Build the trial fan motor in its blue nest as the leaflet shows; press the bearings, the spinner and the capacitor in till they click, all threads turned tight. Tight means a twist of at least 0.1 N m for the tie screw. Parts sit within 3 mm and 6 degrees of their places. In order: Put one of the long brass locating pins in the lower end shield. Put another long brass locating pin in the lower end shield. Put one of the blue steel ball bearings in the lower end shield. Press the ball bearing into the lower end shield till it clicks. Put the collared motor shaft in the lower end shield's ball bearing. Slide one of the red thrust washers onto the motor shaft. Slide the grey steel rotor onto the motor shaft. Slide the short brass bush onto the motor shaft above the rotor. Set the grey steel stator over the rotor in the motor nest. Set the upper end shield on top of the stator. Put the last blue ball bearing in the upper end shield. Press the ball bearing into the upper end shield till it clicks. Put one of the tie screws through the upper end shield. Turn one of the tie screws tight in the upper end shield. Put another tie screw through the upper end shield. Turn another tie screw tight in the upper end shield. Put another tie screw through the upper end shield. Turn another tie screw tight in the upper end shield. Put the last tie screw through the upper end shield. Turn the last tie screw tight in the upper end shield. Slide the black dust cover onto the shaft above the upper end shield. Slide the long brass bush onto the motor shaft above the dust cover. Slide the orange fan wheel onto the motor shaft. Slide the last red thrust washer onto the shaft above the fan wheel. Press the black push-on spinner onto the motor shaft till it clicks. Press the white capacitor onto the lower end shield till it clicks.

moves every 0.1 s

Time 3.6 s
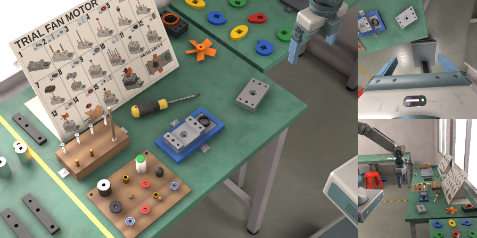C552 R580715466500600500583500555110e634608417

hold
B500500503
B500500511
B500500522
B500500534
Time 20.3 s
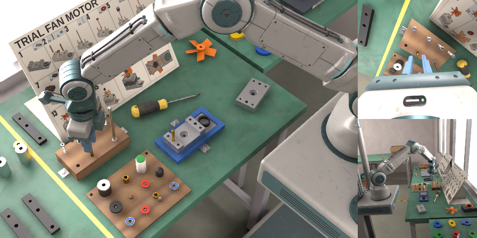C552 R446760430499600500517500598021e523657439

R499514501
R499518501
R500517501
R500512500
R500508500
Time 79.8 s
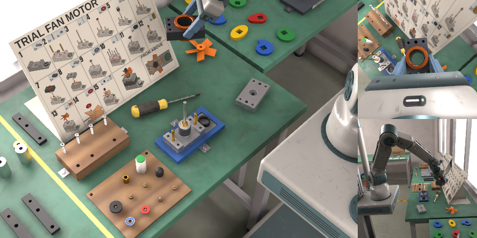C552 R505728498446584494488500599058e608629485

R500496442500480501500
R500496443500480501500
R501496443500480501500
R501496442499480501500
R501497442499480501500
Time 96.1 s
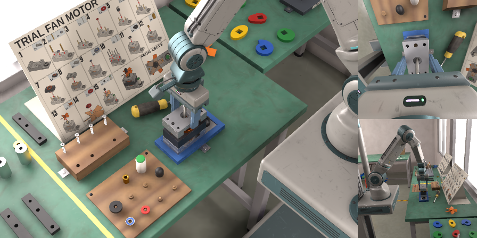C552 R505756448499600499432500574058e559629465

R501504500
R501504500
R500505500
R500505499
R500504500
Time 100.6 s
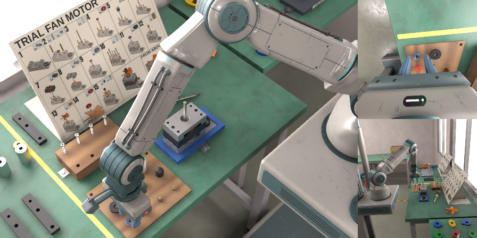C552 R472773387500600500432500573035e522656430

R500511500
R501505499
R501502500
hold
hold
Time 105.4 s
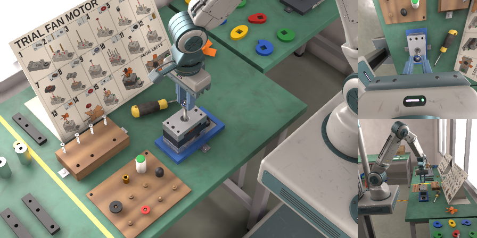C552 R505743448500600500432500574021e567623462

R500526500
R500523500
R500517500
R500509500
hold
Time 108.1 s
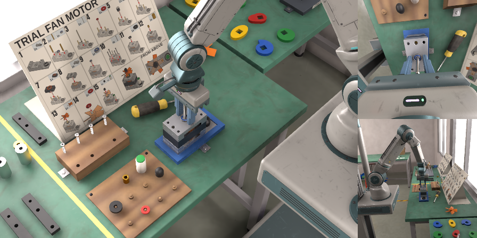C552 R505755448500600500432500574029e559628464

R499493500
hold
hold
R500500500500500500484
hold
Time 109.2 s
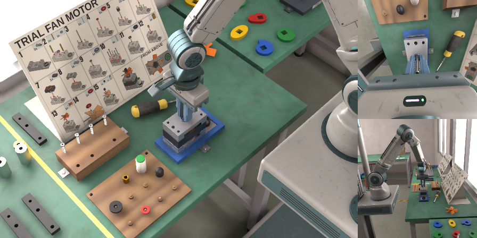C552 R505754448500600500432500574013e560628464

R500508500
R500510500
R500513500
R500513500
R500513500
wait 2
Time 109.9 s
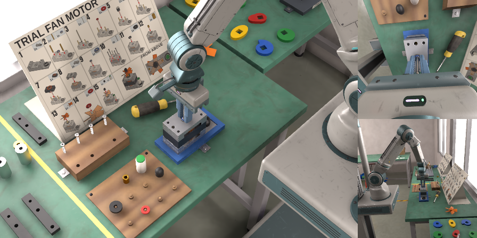C552 R505755448500600500432499574013e558629464

R500504500
R500492500
R500472500
R501455500
R501454500
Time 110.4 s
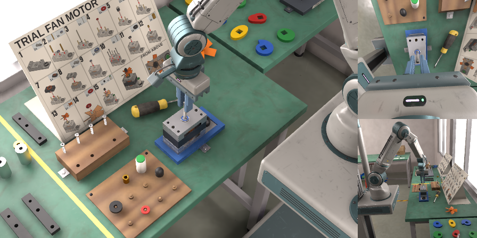C552 R505742448499600500432499574013e566624461

R499461500500499500500
R497473501500493500500
R493485501500486500500
R481499503500480499500
R468509504500474499511
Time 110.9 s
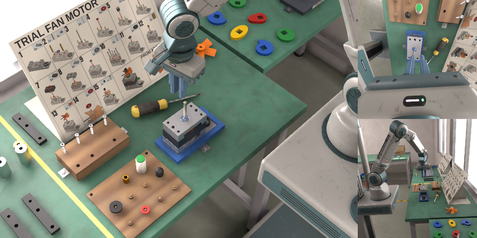C552 R499733448500600500417500555013e570621461

R459518505500469500500
R456523506500466501500
R455525506500465501500e462542525
R455525506500464501500e463545521
R455525506500464501500
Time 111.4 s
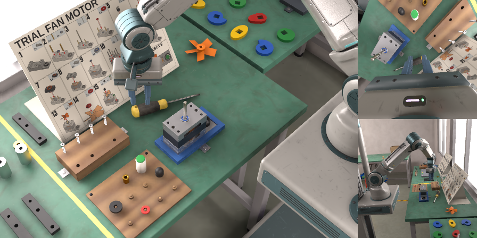C552 R475745452500600500400500493024e551642474

R455524507500465501500
R456524507501466501500
R459523506501468501500
R468517504500475501500
R479511503500483501500
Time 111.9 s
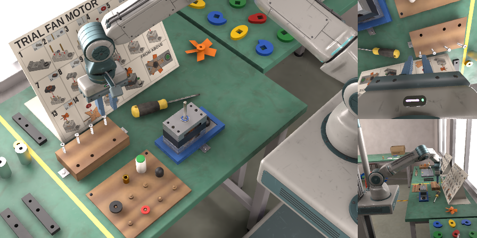C552 R455757455501600500419500442024e534665476

R490505502500491501500
hold
hold
hold
hold
R499508499
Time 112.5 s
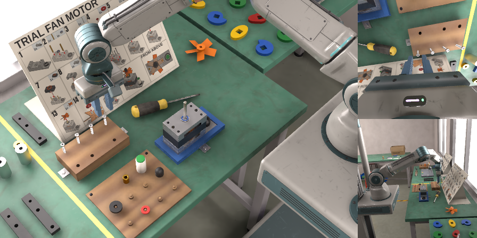C552 R453757455500600500422500438024e533667476

R499515498
R499514499
R500509500
R500504500501500501500
hold
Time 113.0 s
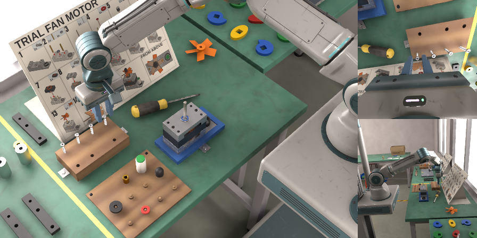C552 R453763455499600500422500438024e531670475

hold
R500500500500500500476
hold
hold
hold
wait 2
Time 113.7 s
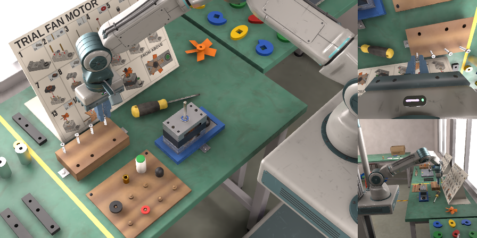C552 R453763455499600501422500438010e531670475

R501490500
R501479500
R500471500e506488501
R501467500e507487501
R506465499500499500500
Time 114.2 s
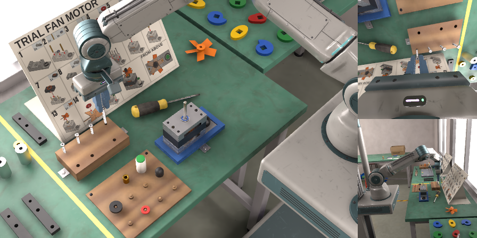C552 R453752455499600501422500438010e534664475

R513466496500497500500
R526468491500493500500
R538473487500489499500
R546480484500489499500
R548488483500490500500
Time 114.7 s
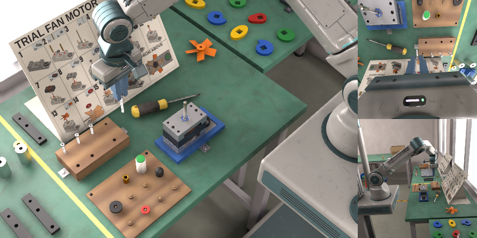C552 R468736449499600501431500427010e547648477

R550496482500491500500e531476507
R551501482499492499500e529480505
R549504483499492499500e527481502
R545504484500493499500e524483500
R536504488500494499500
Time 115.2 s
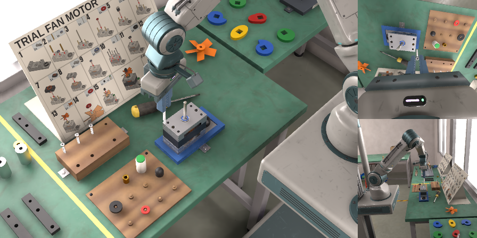C552 R494736440499600501443500418010e562636478

R524503492
R511502496499498500500
R504501498
hold
R500500500
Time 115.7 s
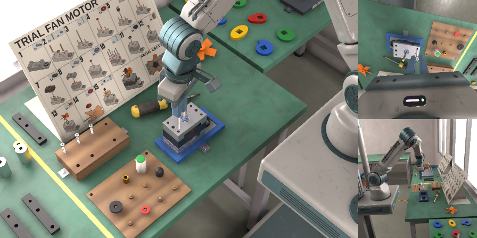C552 R501737437499600500446499416010e566634478

hold
R499502500
R499504500
R499506500
R500506500
R500505500
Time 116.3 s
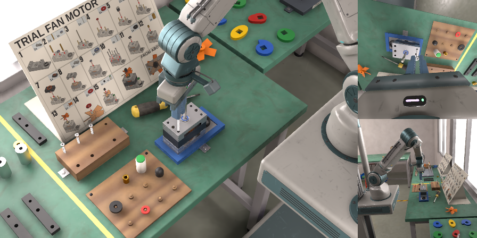C552 R500739437499600500446499416010e564635478

R500505500
R500506500
R500506500
R500505500
R500505500
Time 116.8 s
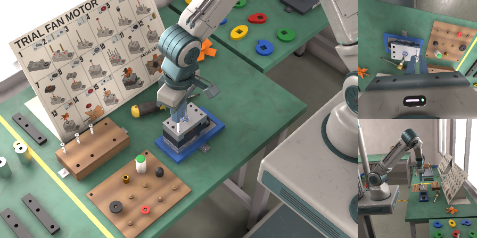C552 R500742437499600500446499416010e563636479

R500506500
R500506500
R500505500
R500505500
R500505500
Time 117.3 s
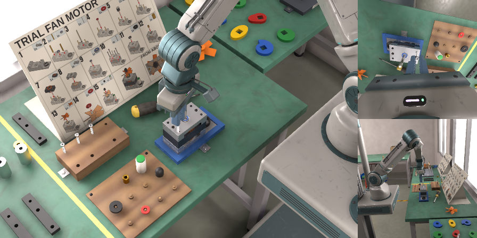C552 R500745437499600500446499416010e561638479

R500505501
R500506501
R500506500
R500505500
R500505500
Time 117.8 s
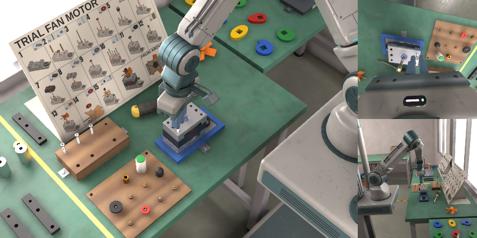C552 R500748437499600500446499416010e559639479

R500506500
R500506500
R500505500
R500505500
R500506500
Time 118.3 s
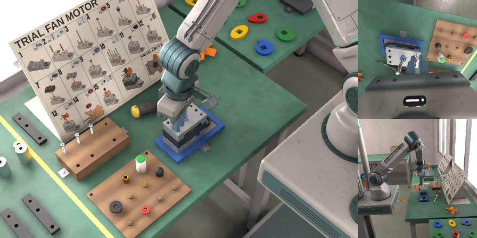C552 R500752437499600500446499416010e558640479

R500506500
R500505500
R500505500
R500504500
hold
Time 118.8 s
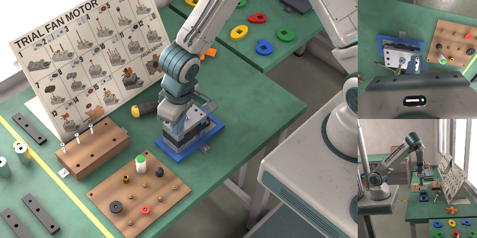C552 R500755437499600500446499416010e556642479

hold
R500500500500523500500
R501500500500547499500
R501500500500555499500e498486481
R501500500500556500500
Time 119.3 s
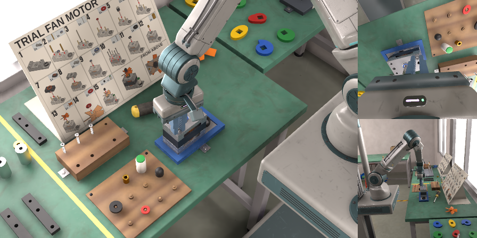C552 R500755437499600500410499456010e556637474

R500500499500556500500
R500500499499556500500
R500500499499555500500
R500500499499555500500
R500500499500556500500
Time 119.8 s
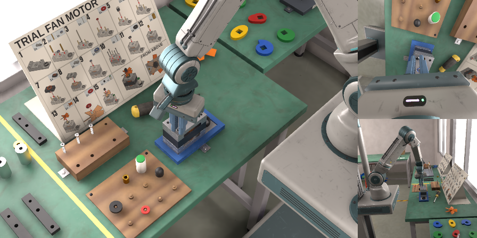C552 R501755437499600500418499557010e555630461

R500500499500556500500
R499501500499556500500e498494483
R499501500499556500500
R499501500499555500500
R499501500500555500500
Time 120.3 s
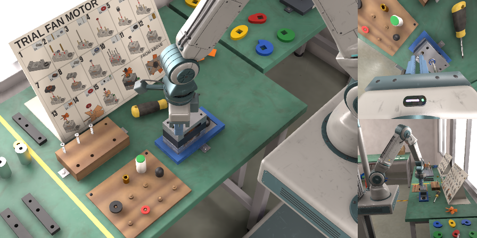C552 R501754437499600500509500600010e553626450

R499501500500556500500
R499501500500556500500
R499501500500556500500
R500501500499556500500
R500501500500555500500
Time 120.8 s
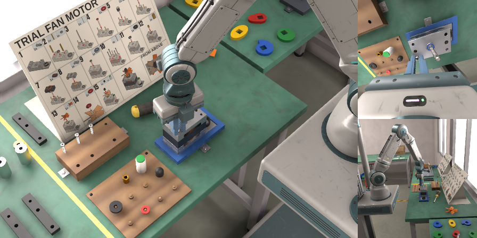C552 R500754437500600500591500541009e552624439

R500501501500555500500
R500501501500556500500e498500486
R500501501500552500500
R501501501500532500500
R501501501500511500500
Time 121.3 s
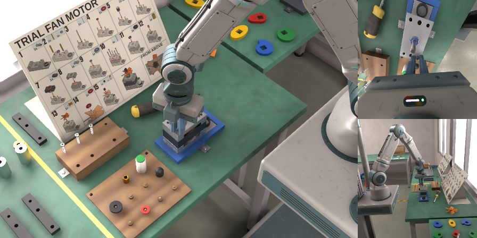C552 R500754437499600500589501454009e551624431

hold
hold
R501500501501476500510
R501499501501451500500
R501499501500442500500
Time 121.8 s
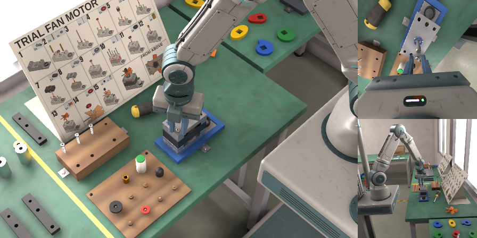C552 R500754437499600500599501485019e552624434

R500499500500442500500
R500500500500442500500
R500500500500442500500
R500500500500442500500
R500500500500443500500e502504522
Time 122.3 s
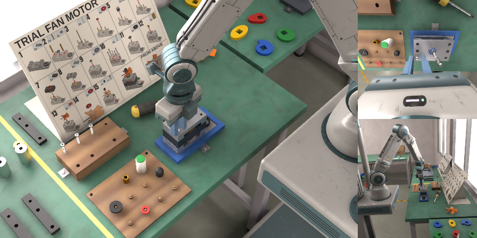C552 R501754437500600500558500581019e553625444

R500499500500443500500
R500499500500443500500
R500500500501442500500
R500500500501442501500
R500500500500443500500e502509525
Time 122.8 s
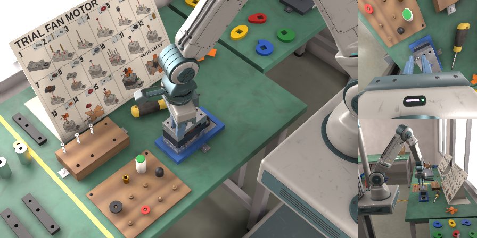C552 R500754437499600501455499589019e554628455

R500500501500443500500
R500500501500443500500
R500500500500443500500
R500500500501442500500
R500500500501442500500
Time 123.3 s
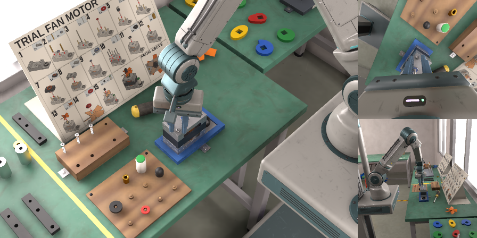C552 R500754437499600500400499501019e555634468

R500500500500443500500
R500500500500443500500e502517526
R500500500500442500500
R500500500500450500480
R500500500500491500500
